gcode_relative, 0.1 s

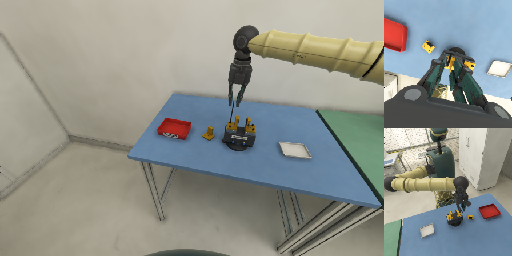R 752 -115 223, 0 0 -100, -13 -99 0, 19. Base. Camera 136 8 550, 77 8 -63, 10 -99 0

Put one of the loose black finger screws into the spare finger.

G91 G1 X-0.4 Y-4.8 Z11.6 A0.1 B0.0 C-3.3 S19.0
